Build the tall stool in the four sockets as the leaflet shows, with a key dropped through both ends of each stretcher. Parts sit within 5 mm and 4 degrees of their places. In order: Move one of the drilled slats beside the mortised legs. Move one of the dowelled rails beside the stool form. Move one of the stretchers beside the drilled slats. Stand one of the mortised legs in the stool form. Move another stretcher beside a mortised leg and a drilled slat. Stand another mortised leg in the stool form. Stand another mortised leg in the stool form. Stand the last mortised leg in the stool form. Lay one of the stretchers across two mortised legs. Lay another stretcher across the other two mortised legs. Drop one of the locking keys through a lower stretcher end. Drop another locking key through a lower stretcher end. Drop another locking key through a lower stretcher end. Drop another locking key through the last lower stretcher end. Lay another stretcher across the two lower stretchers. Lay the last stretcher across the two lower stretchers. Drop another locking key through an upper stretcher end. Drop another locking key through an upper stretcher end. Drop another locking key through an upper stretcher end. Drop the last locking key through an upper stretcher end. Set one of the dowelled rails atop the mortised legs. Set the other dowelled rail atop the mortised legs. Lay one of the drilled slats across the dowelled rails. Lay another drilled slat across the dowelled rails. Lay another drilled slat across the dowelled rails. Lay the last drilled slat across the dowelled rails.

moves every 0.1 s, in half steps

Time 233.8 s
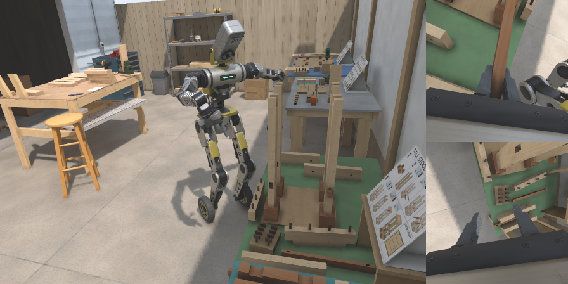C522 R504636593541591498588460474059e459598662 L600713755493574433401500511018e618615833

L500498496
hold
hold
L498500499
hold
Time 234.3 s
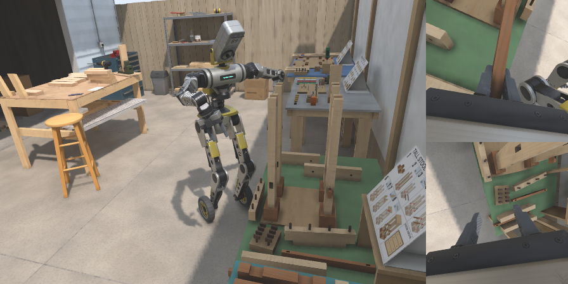C522 R504636593541591498588460474059e459598662 L600713755493574433401500511018e618615833

L498500495
L500498487
L501498480
L499498484
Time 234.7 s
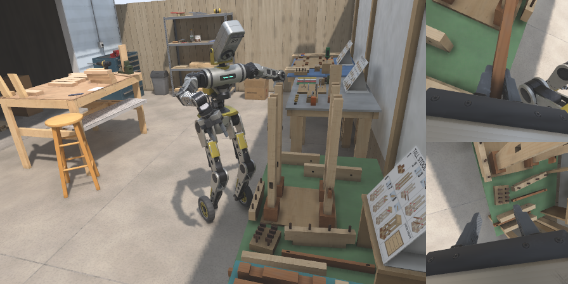C522 R504636593541591498588460474059e459598662 L600713752493574433401500511018e619616831

L499498488
L497498492
L496498494
L495500496
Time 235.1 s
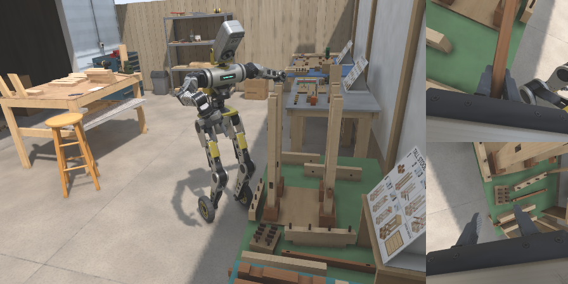C522 R504636593541591498588460474059e459598662 L599713751493574433401500511018e620616830

L495500497
L492500498
L492498498
L493498501
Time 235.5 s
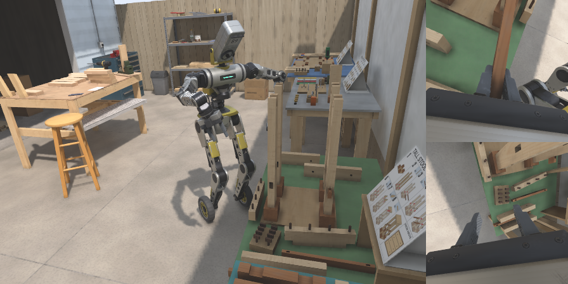C522 R504636593541591498588460474059e459598662 L598713751493574433401500510018e620617830

L494498499
L494500495
L495500493
L499500493
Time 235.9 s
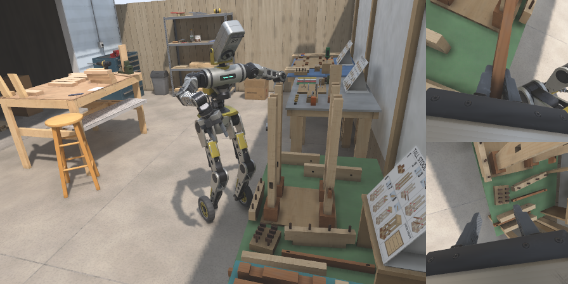C522 R504636593541591498588460474059e459598662 L597713750494574433400500510018e620617830

hold
hold
hold
L509500495500506500500
L521500493500512500500
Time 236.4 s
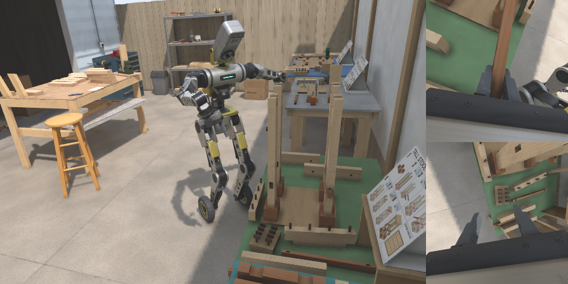C522 R504636594541591498588460474059e459598662 L598713750493574433401500511018e620617829

L534500490500516500500
L540500486500518500500
L541500484500518500500
L537498482498518499500
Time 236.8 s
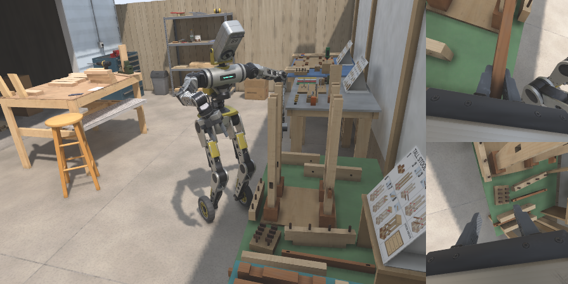C522 R504636593541591498588460474059e459598662 L606713747484574435403500523019e621617828

L528500483498512499500
L517500479500508500500
L505500476500504500500
L500498473
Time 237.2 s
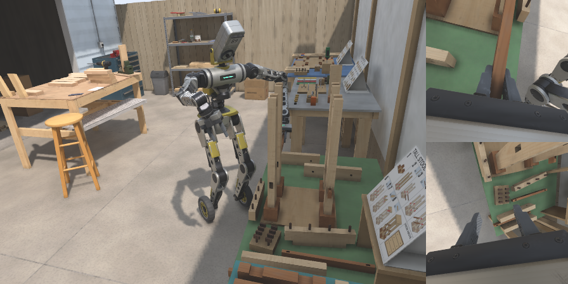C522 R504636593541591498588460474059e459598662 L610714743480574436405500530019e622619826

L493498472
L492498472
L490498471
L491498469e522492459
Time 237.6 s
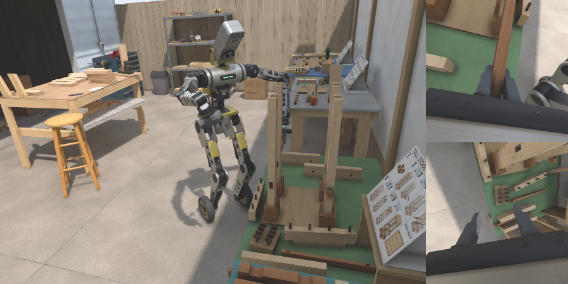C522 R504636593540591498588460474059e459598662 L609714737480574436405500530018e625619820

L491498469e523488451
L489496468e522488449
L490496471e521488448
L492496472e517488455
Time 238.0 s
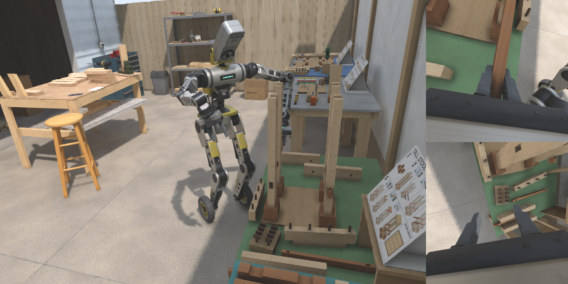C522 R504636593540591498588460474059e459598662 L607713731480574436405500530018e630616809

L492498472
L490498471
L484498459
L479498441
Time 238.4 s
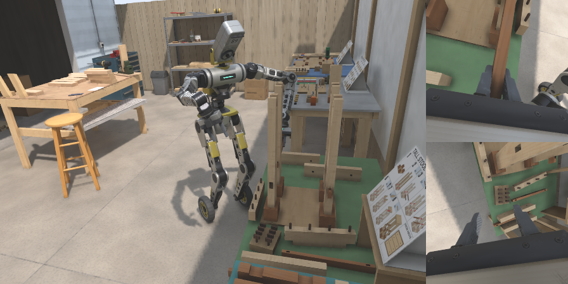C522 R504636594541591498588460474059e459598662 L605713724480574436405500530018e633615799

L478498430
L477498427
L477498429
L477498429
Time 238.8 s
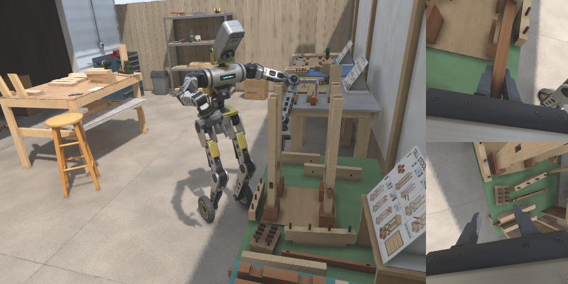C522 R504636593540591498588460474059e459598662 L600713708480574436405500530018e633615781

L477500431
L478500439
L483500452
L489500464
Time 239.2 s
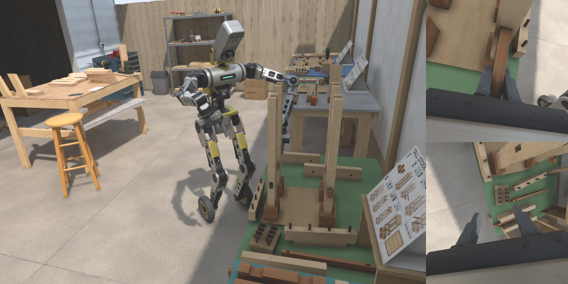C522 R504636593540591498588460474059e459598662 L596713695480574436405500530018e630615767

L493500479
hold
hold
hold
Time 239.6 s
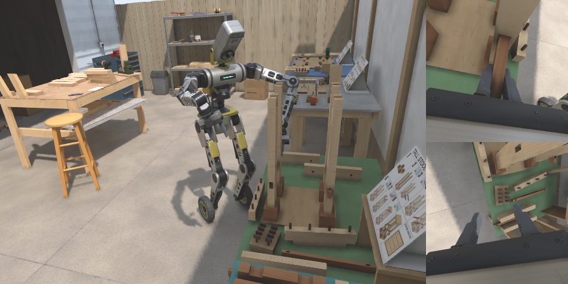C522 R504636593541591498588460474059e459598662 L595713692480574436405500530018e629615765

L500500500
hold
L499500497
L498500495
L497500492500498500500
L497500492500500500500
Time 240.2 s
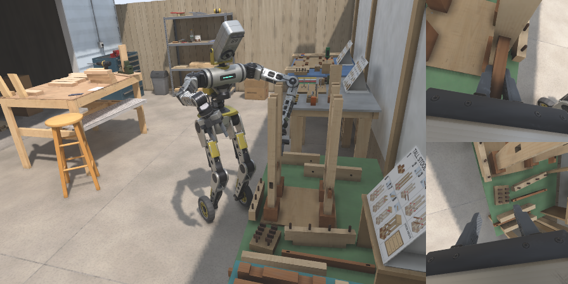C522 R504636593541591498588460474059e459598662 L595713691480574436404500529019e629615764

L498498495
L500498496500502500500
L502500496500502500500
L501500498500504500500
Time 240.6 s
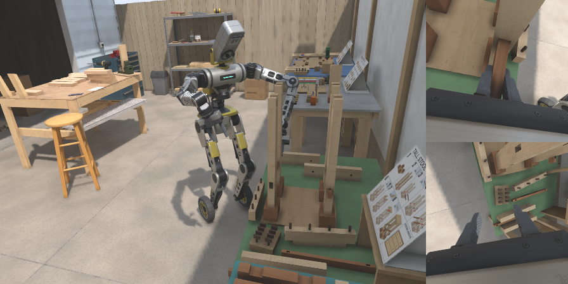C522 R504636593541591498588460474059e459598662 L595713690480575436405500530018e628615763

L503500499
L503500499498506499500
L503500499498506499500
L501500498500506500500
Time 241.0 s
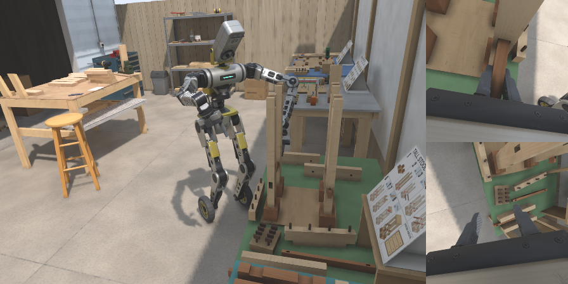C522 R504636593541591498588460474059e459598662 L595713690478574437405500532019e629615764

L499500497500502500500
L495500496500500500500
L495500493500498500500
L495500493500496500500
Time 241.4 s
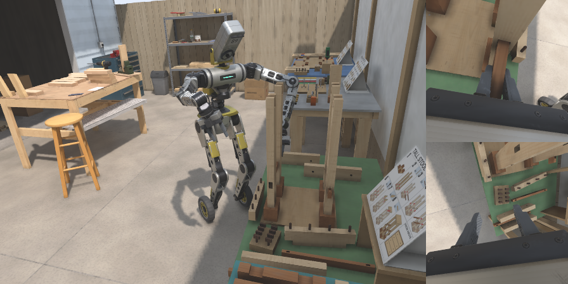C522 R504636593541591498588460474059e459598662 L595713690479575437405500532019e628615762

L495500496
hold
hold
hold
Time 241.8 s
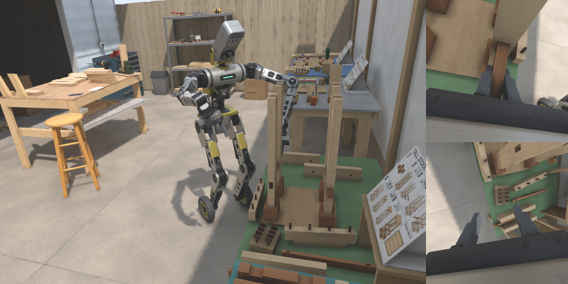C522 R504636593541591498588460474059e459598662 L594713689480575437405500530018e628615761

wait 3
L499500502
hold
hold
L494500486
L490500471
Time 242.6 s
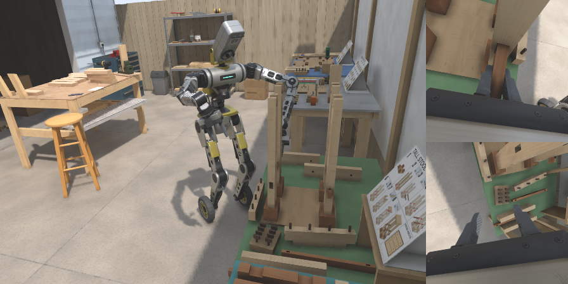C522 R504636594541591498588460474059e459598662 L593713687480575436405500530018e628615760

L489500468
L491500478
L494500484
L494500488
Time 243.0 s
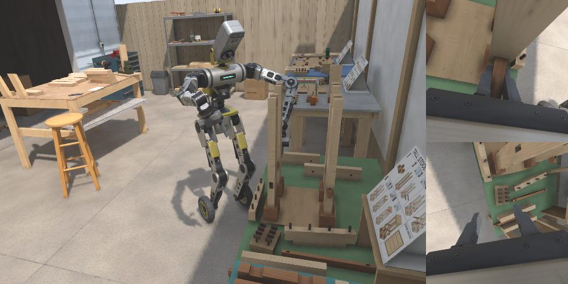C522 R504636593541591498588460474059e459598662 L592713683480575437405500530018e625615756

hold
L497500496500500500510
hold
hold
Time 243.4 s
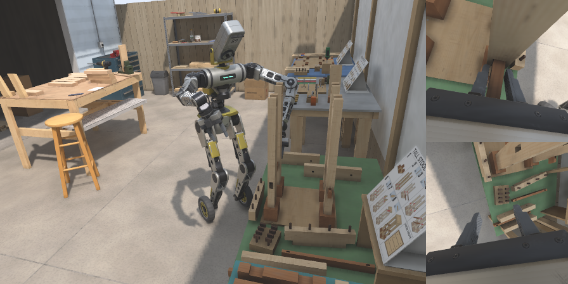C522 R504636593541591498588460474059e459598662 L591713682480575437405500530028e625615754

hold
L504500506
L509500527
L515500552
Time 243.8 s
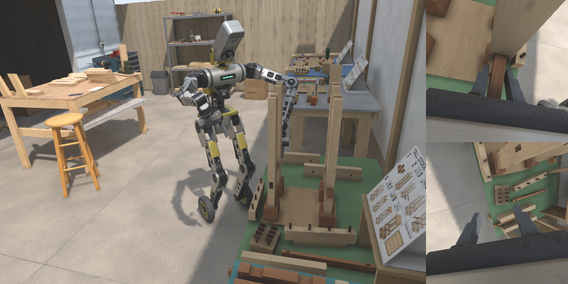C522 R504636593541591498588460474059e459598662 L593713686480575437405500530028e626615757

L521500563
L521500563
L521500563
L518500560
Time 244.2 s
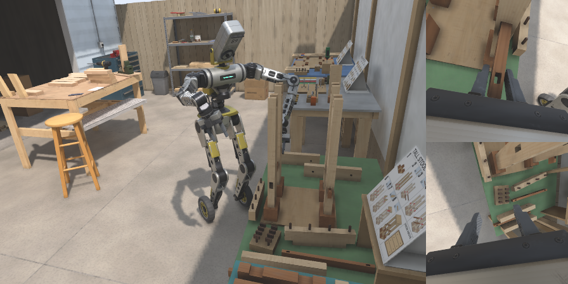C522 R504636593541591498588460474059e459598662 L597713700480575437405500530028e631614769

L511500536
L503500512
L499500502
L500500500500500500471
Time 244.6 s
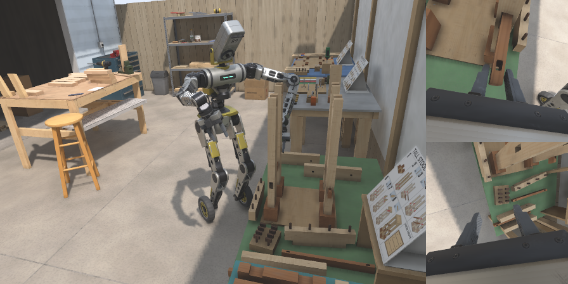C522 R504636593541591498588460474059e459598662 L598713703480575437405500530028e632614774

hold
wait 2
L500500496
L492500474
L484500450
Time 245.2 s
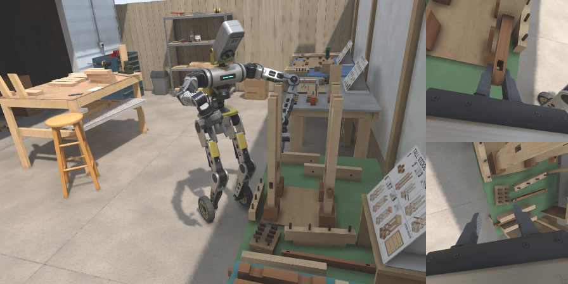C522 R504636594541591498588460474059e459598662 L598713701480575437405500530019e632614772

L478500439
L479500441
L482500449
L485500457
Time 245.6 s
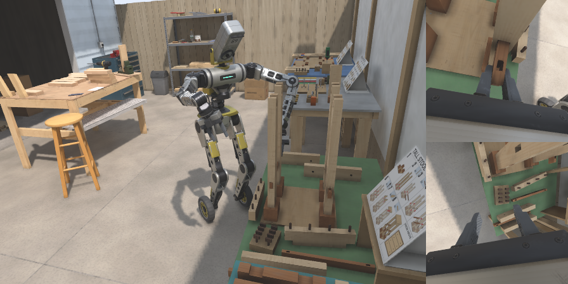C522 R504636593540591498588460474059e459598662 L594713690480575437405500530019e627614759

L490500466
L492500476
L494500484
L494500488
